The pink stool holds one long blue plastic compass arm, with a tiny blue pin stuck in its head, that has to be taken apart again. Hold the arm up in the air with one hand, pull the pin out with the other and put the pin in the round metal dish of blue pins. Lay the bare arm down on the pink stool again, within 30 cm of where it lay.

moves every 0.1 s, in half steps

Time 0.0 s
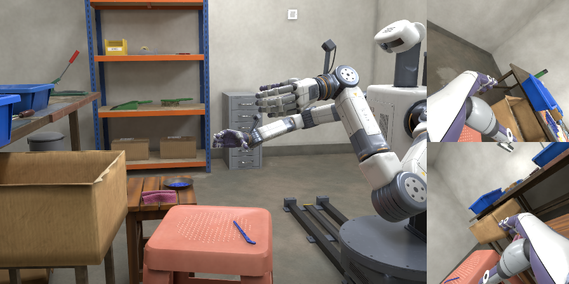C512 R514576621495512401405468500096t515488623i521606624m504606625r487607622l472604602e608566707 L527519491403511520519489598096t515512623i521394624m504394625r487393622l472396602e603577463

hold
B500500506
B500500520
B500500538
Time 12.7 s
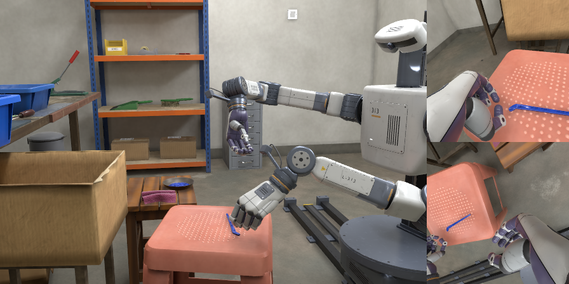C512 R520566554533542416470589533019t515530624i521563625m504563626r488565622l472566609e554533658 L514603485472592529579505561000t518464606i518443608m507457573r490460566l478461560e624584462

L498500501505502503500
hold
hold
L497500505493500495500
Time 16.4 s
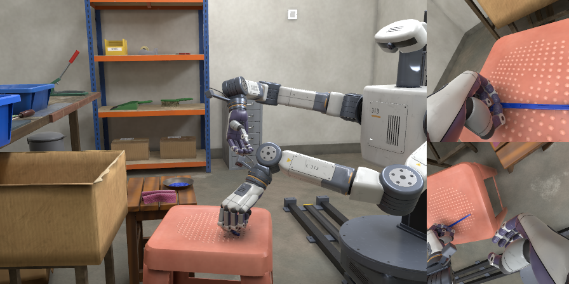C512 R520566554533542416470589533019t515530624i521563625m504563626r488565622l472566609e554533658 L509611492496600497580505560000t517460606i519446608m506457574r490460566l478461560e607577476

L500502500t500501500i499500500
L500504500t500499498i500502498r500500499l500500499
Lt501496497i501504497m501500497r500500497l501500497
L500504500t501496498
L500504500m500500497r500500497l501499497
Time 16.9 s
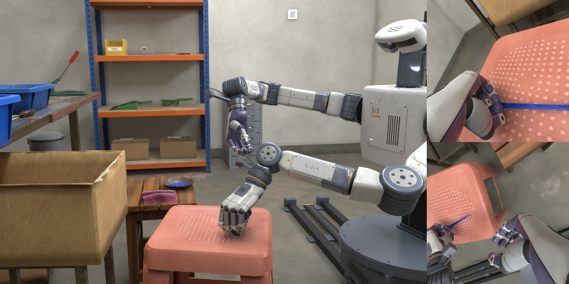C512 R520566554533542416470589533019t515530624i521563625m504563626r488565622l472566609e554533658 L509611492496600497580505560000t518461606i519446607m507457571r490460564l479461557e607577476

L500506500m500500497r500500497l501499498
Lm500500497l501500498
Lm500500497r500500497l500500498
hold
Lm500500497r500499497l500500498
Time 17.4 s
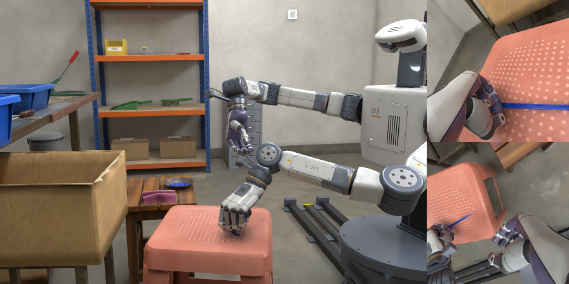C512 R520566554533542416470589533019t515530624i521563625m504563626r488565622l472566609e554533658 L509611492496600497580505560000t518461606i519446607m507457567r490460560l479460554e607577476

hold
Lm500500497r500499498l500499498
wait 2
L500502500m500498499r500499499l500499499
hold
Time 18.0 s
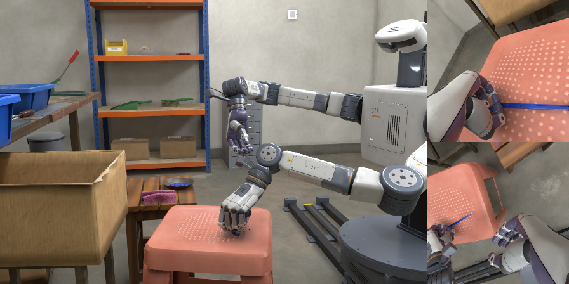C512 R520566554533542416470589533019t515530624i521563625m504563626r488565622l472566609e554533658 L509611492496600497580505560000t518461606i519446607m507456563r490459557l478459551e607577476

L500498500
L500492500r499498499
L500486500
L500480500
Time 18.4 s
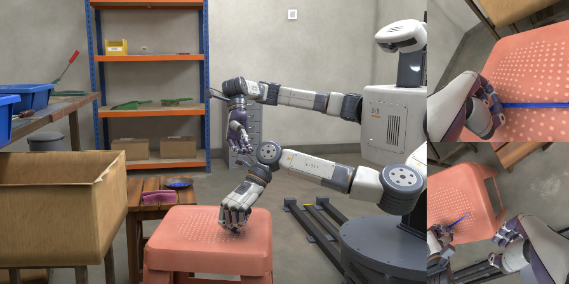C512 R520566554533542416470589533019t515530624i521563625m504563626r488565622l472566609e554533658 L509610492496600497580505560000t518461606i519446607m507455563r490457556l478458551e607577476

L500476500
L500476500
L500484500
hold
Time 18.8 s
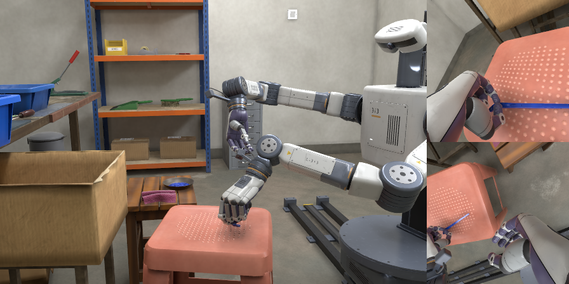C512 R520566554533542416470589533019t515530624i521563625m504563626r488565622l472566609e554533658 L509606492496600497580505560000t518461606i519447607m507455563r490457556l478458551e607575475

hold
R502502496 L500484500500502500500
R503502492 L503468503501506502500
R505502490 L509458513502518506500
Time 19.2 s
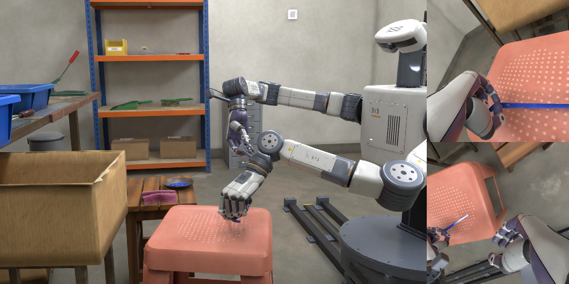C512 R521566553533542416470589533019t515530624i521563625m504563626r488565622l472566609e553533657 L510602493495600498582505557000t518461606i519447607m507455563r490457556l478458551e607574475

R505502488 L515462524505530509500
R505504485 L518470530506536510500
R507506483 L518474530508538512500
R507506483 L518476530508540512500
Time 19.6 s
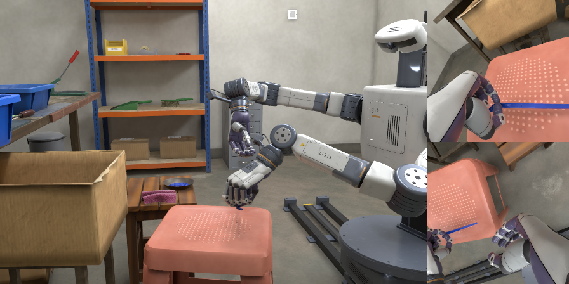C512 R522567550533542416470589533019t515530624i521563625m504563626r488565622l472566609e553533656 L513596499488599504593510536000t518461606i519447607m507455563r490457556l478458551e611575469

R507506483 L519476528509540511500e530504468
R507506481 L518476530509538511500e529502472
R508508479 L518478530508538512500
R509510476 L518480530509538513500
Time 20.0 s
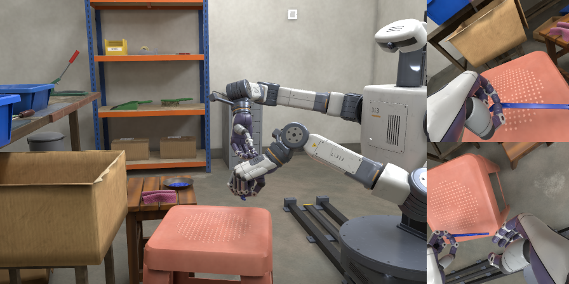C512 R524568546533542416470589533019t515530624i521563625m504563626r488565622l472566609e552533653 L516591505482597513598517510000t518461606i519447607m507455563r490457556l478458551e617576464

R509510476 L518480527509538511500
R509510476 L517480528509538511500
R510510478 L518480530508538512500
R508510479 L518482530509538513500
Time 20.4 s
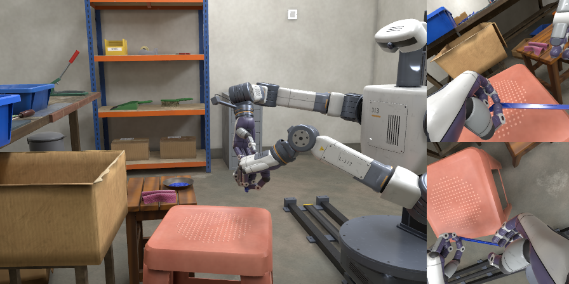C512 R525570542533542416470589533019t515530624i521563625m504563626r488565622l472566609e551534650 L520587512479595524596525486000t518461606i519447607m507455563r490457556l478458551e621577461

R507508481 L517480528508538512500
R507508483 L517478528508538512500
R505508485 L516480531508538512500
R505508488 L516482531509538511500
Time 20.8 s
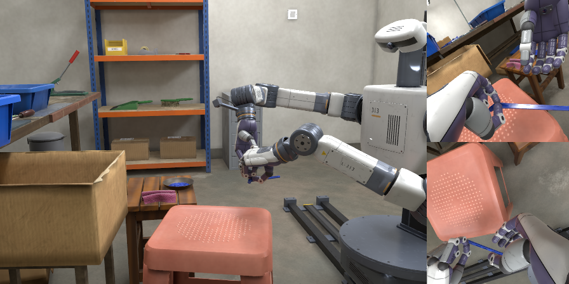C512 R527572538533542416470589533019t515530624i521563625m504563626r488565622l472566609e550534647 L523583518479592534587534463000t518461606i519447607m507455563r490457556l478458551e622578460

R504508489 L514480528509538511500
R505506490 L513482524508532509500
R503504492 L510486518505524509500
R502502493 L506494510504514505500
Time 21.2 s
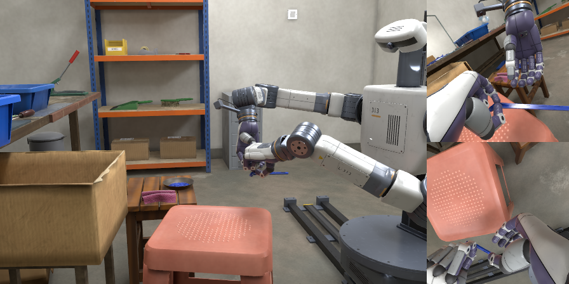C512 R527573536533542416470589533019t515530624i521563625m504563626r488565622l472566609e549534646 L525579522481589541576540449000t518461606i519447607m507455563r490457556l478458551e621580462

L504498505501506502500
R500500500 L501500502
hold
hold
R502504496497496505500
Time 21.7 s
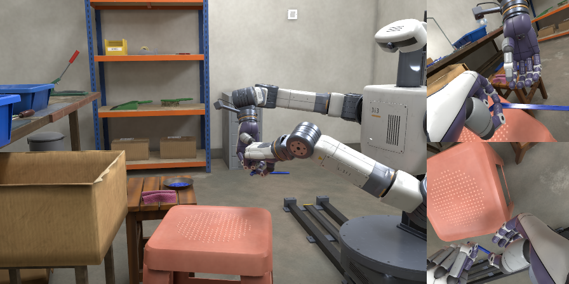C512 R527573536533542416470589533019t515530624i521563625m504563626r488565622l472566609e549535646 L526579523481589542574541447000t518461606i519447607m507455563r490457556l478458551e621580462

R502508490495492512500
R505516485492488518500
R507520478492486521500e500504500
R510524472493488519500
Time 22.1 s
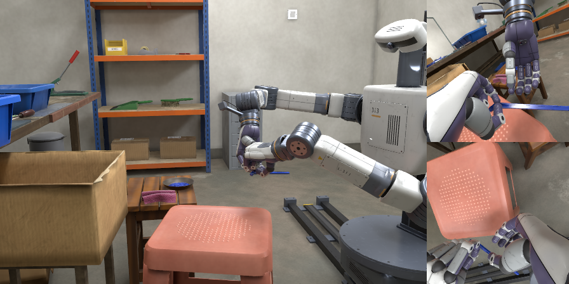C512 R528575534535542416460588527019t515530624i521563625m504563626r488565622l472566609e549536646 L526579523481589542574541447000t518461606i519447607m507455563r490457556l478458551e621580462

R514522467495492515500
R512518471497496508500
R508512479
R504504489
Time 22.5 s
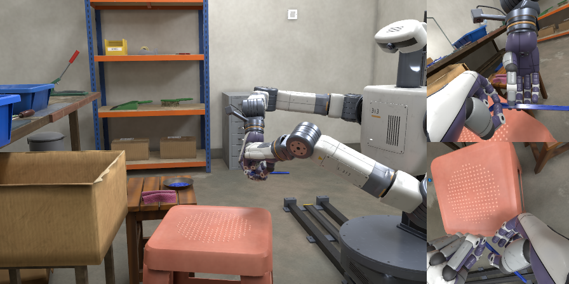C512 R531580528535542417451584522019t515530624i521563625m504563626r488565622l472566609e548537642 L526579523481589542575541447000t518461606i519447607m507455563r490457556l478458551e621580462

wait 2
R500500500
hold
Rt500505500i500496500m500495500r500494500l500495500
hold
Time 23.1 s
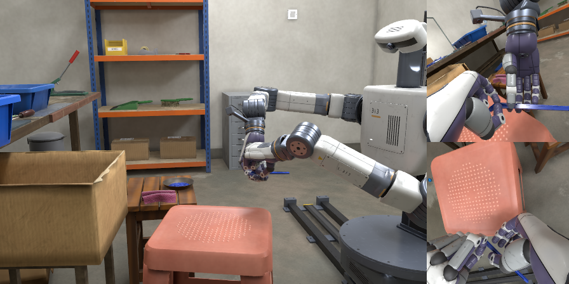C512 R531580527535542416451584522014t515532624i521561625m504561626r487562622l472564609e548537642 L526579523481589542574541447000t518461606i519447607m507455563r490457556l478458551e621580462

Rt500505500i500495500m500494500r500494500l500495500
Rt500504500i500495500m500494500r500494500l500495500
Rt500504500i500495500m500494500r500494500l500495500
Rt500504500i500495500m500494500r500494500l500495500
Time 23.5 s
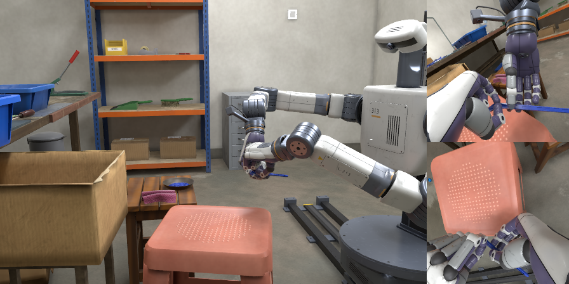C512 R531580527535542416451584522003t515537625i521556626m504554626r487554622l472557609e548537642 L526579523481589542574541447000t518461606i519447607m507455563r490457556l478458551e621580462

Rt500505500i500495500l500495500
Rt500506498i500497499m500498499r500495499l500494500
Rt502517493i499492496m500496497
Rt503527487i499486493m501493495
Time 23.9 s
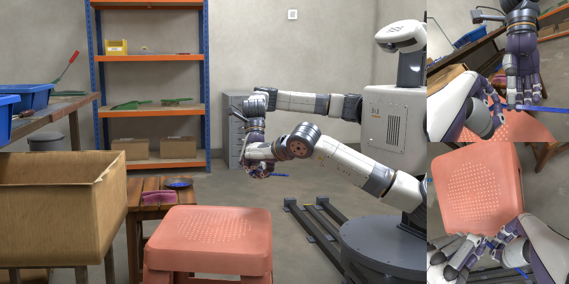C512 R531580527535542416451584522000t515539624i521554625m504552625r487550622l472551609e548537642 L526579523481589542574541447000t518461606i519446608m507455563r490457556l478458551e621580462

Rt504530485i499485493m501492495r501496498
Rt503529486i499484493m501491496l501499500 Lt500497498i501504498
Lt500498499i500502499m500500501r500501501l501500501
Lt500499499m500501503r500501503l501501502
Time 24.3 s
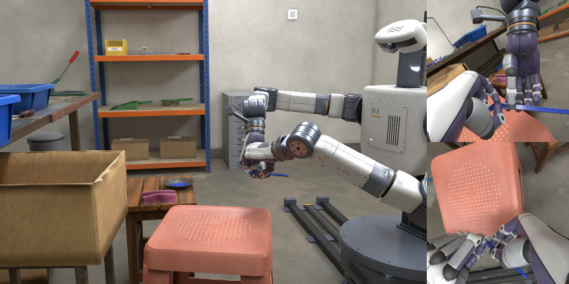C512 R531580527535542417451584522000t516539624i524554625m505552626r488550621l473550609e548537642 L526579523481589542574541447000t518461606i519446608m507455563r490458556l478458551e621580462

Lm500501504l501501503
Lm500500502l500501501
L500500500498498504500t500499500i500501500m500499499r500500499l500500499
L502500499497496508500t500501500i500499500m500500498
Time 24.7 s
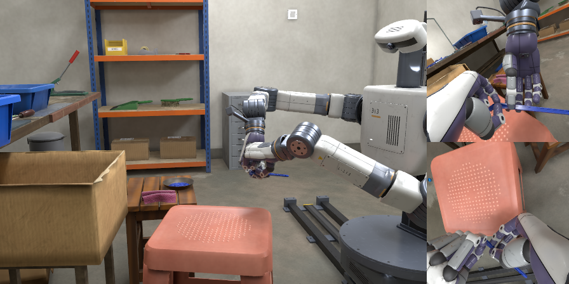C512 R531580527535542416451584522000t516539624i524554625m505552626r488550621l473550609e548537642 L526579523480589542574542448000t517461606i519446608m507455565r490458558l478459552e621580462

L503498500495494515500t500503500i500498500m500500498l500499499
L503498500493492519500t500502500r500500499l500499499
L503498500492490521500e522506486
L502498499493490519500i500498500m500501504r500500502l501501502
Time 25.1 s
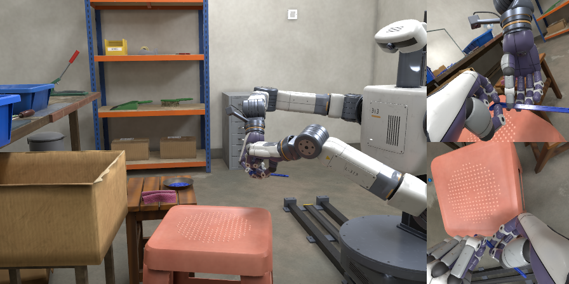C512 R531580527535542416451584522000t517539624i524554625m505552626r488549621l473550609e548537642 L526579523466587536571548450000t517463606i519444608m507456564r490458557l478458551e625582460

L503498500493492517500m500500506r500502503l500501503
L503500500495494512500t500501501m500500506r500501506l501503504
Lm500500506l501501505
Ri496483492 Lr500500504
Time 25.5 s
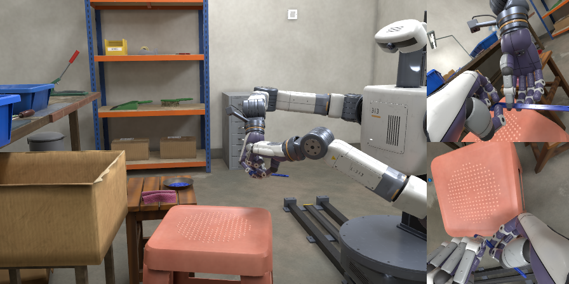C512 R531580527535542416451584522000t517539624i524554625m505552626r488549621l473550609e548537642 L526578522459585532570552451000t517463607i519443608m507456572r490459563l479461557e627583459

Lm500500503l500499503
Lr500500502l500500502
Lr500500502
L498498501497502503500
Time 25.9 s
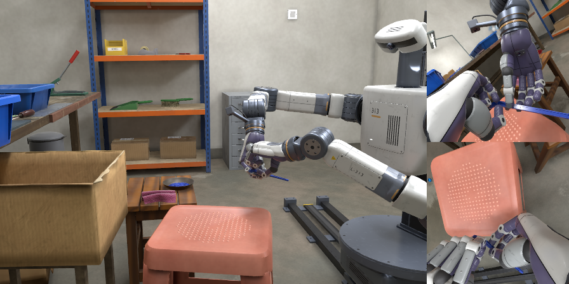C512 R531580527535542416451584522000t517539624i526552625m505552626r488549621l473550609e548537642 L526578522459585532570552451000t517464607i519443608m507456574r490460566l479461559e627583459

L498496501492506507500
Ri493483491m500490494 L498494501491508511500
L498494501489510512500
L496496501489508509500
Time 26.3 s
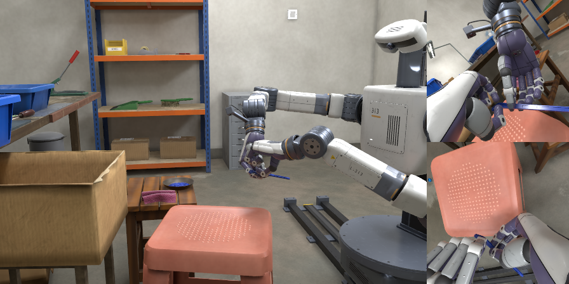C512 R531580527535542416451584522000t516539624i522553625m504552626r488547620l473550609e548537642 L525577522455584529563553443000t517464607i519443608m507456574r490460566l479461559e627583459

Ri497484492r500499500
hold
hold
hold
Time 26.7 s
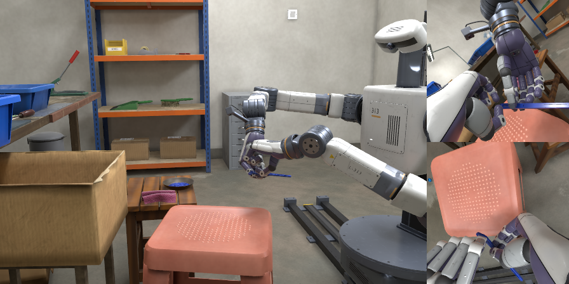C512 R531580527535542416451584522000t516540624i519554625m504552626r488546620l473550609e548537642 L525577523454584528562553442000t517464607i519443608m507456574r490460566l479461559e626582459

L501502502500500497500
L501504502500500494500
L501504502499502493500
L500506503498502491500
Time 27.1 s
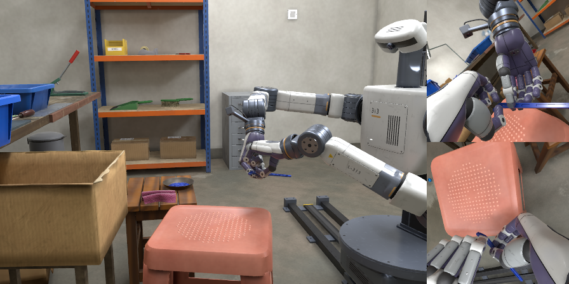C512 R531580527535542416451584522000t516540624i519554625m504552626r488546620l473550609e548537642 L525578523458586528563550441000t517464607i519443608m507456574r490460566l479461559e626581459

Rt502528486i501483493m501490494r500502501 L500506503
L500506503
L498506501
L498506501
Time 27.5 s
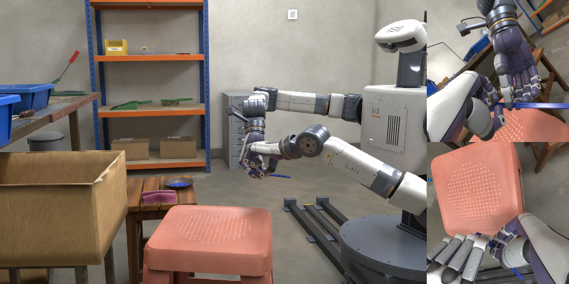C512 R531580527535542416451584522000t516540624i521555626m505552626r488547620l473550609e548537642 L525579523459587527564549441000t517464607i519443608m507456574r490460566l479461559e625581459

Rt501527487i498482492 L500500500
hold
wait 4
Lt500499500i500501500
Rt500527487r500502501 L499500498t500495500i500505500
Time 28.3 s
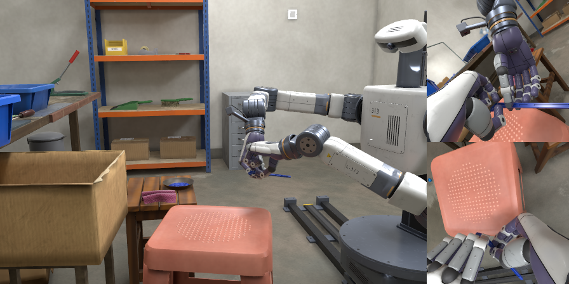C512 R531580527535542416451584522000t516540624i520555625m505552626r488547620l473550609e548537642 L525579523459587527564549441000t517463607i519443608m507456574r490460566l479461559e625581459

L497500500
Lt500496500i500505500
Lt500500499i500502499
Lt501493495i501507495m500500499r500500498l500500499
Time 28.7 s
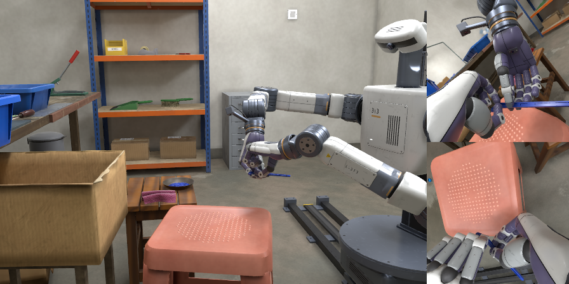C512 R531580527535542416451584522000t516540624i520555626m505552626r488549621l473550609e548537642 L525579523459587527564549441000t517460607i519447609m507456574r490460566l479461559e625581459

Lt502487491i503512491m500500497r500500497l501500497
Lt503483489i504515489
Lm500500497r500500497l501499497
Li504516489m500500497r500500497
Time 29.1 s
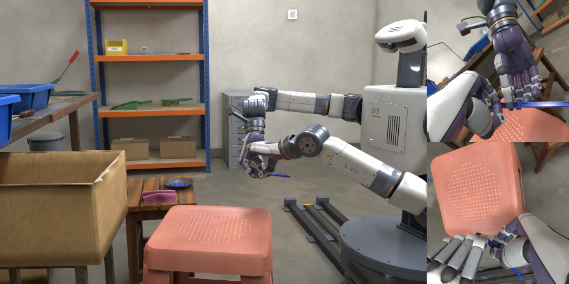C512 R531580527535542416451584522000t516540624i520555626m505552626r488549621l473550609e548537642 L525579523459587527564549441000t517460606i519447608m507456570r490460562l479460556e625581459

L500500500500500503500m500500497l500500498
L503498500498498510500m500500497r500500497l500500498
L504496499495496515500
L506494500495494518500m500500497r500499497l500499498
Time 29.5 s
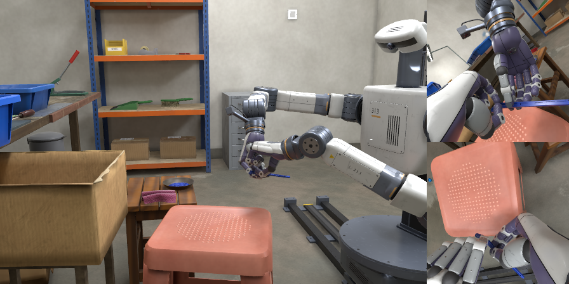C512 R531580527535542416451584522000t516540624i520554625m505552626r488549621l473550609e548537642 L525578523453585524562552441000t517460607i519447609m507456567r490460559l479460554e626582459

L506494500494492521500
L506494500494492524500t503483488m500500497r500499498l500499498
L506494500494494521500
L506492500
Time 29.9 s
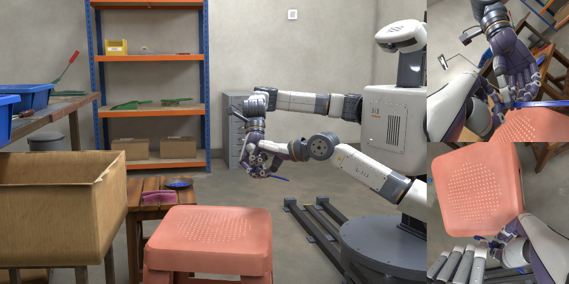C512 R531579527535542416451584522000t515539624i520553625m505553626r488550622l473550609e548537642 L525577523440578519557558441000t517460607i519447609m507456564r490459557l478459552e630586458

L507490499498498504500m500499499r500499499l500499499
L507488499
Ri500487493r500497499 L509486498
L509482498
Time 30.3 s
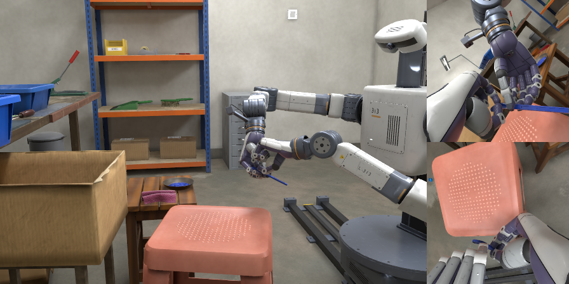C512 R531579527535542416451584522000t514538624i521550624m505553626r488552622l473550609e548537642 L526576523439578518557558441000t517460607i519447609m507455563r490458556l478458551e631586458

Ri499489495r500495498 L510480496
L510486496t502484490i503514490r499499500
L506492498
Rt503528486i498485493m500488493 L503496500
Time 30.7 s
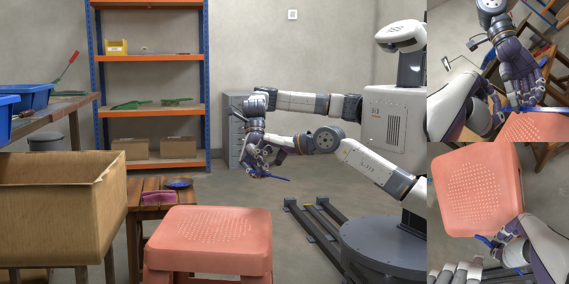C512 R531580527535542416451584522000t514539624i521553625m505553626r487548621l473550609e548537642 L528572522439577518557558441000t518458606i519449607m507455563r490457556l478458551e631584457

hold
Li503515489
Ri501483492r500501501
Lt502487491i503513491m500500499r500499499
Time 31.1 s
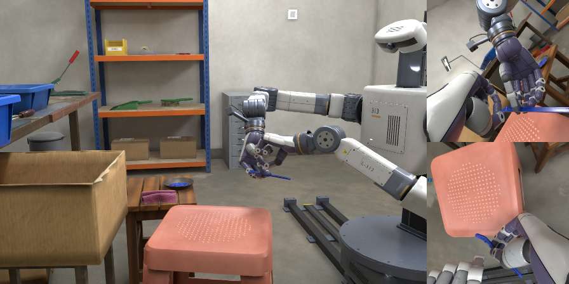C512 R531580527535542416451584522000t515540624i521554625m504552626r488547621l473550609e548537642 L528572522439577518557558441000t518458606i519449608m507455563r490457556l478458551e631584457

L497504500500502494500t501492494i502508494m499500502r500500501l501501501
Ri495486493r501498499 L493508501499504487500t500500498i500499498m499501506r500500504l501501503
L489510502498506480500t500507500i500492500m500501507r500503508l501502507
L487514503500508476500t500508501i500492501r500502505l500502505
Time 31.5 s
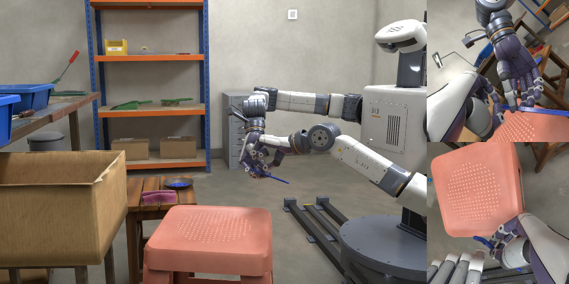C512 R531580527535542416451584522000t515539624i525552624m505552626r488549622l473550609e548537642 L527574523448583519560552439000t517461605i519444607m506456569r490459562l479460556e629582457

L487516503500508473500i499494502m500500502r500501503l500501502
L487516503499508472500t500502501i499498501m500500505r500500502l500500502
L490512504499508477500
Rt503529486i494486493 L491508502500506482500m500500502r500500502
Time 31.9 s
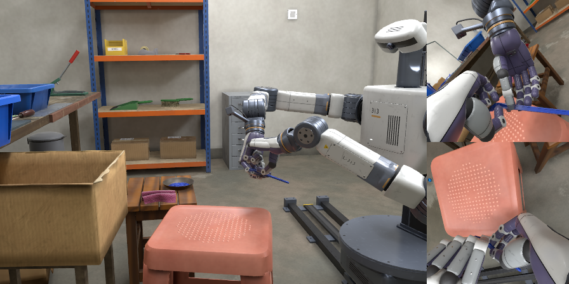C512 R531580527535542416451584522000t515539624i525552625m505552626r488549622l473550609e548537642 L525577523464591522565541436002t517465606i518440608m507456573r490459564l478460558e622578459

Lt500499500m500500501r500500502l500500501
hold
L500502500r500501501
Rt504528487r499501501 Lt500499500l501501501
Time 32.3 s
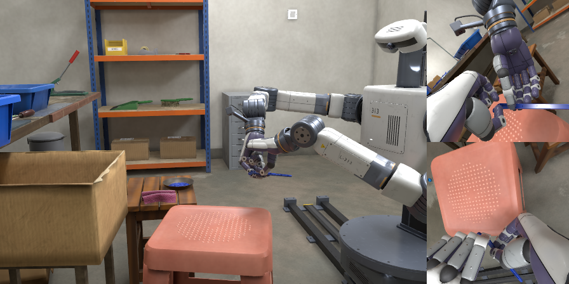C512 R531580527535542416451584522000t515539624i516553625m504551625r488547621l473550609e548537642 L525578523467592522566539436001t517464606i518440608m507456574r490460566l478460559e621577460

hold
Rm500490494r500498499 L500502500500502497500
L500504500502502493500
L498504501502502490500
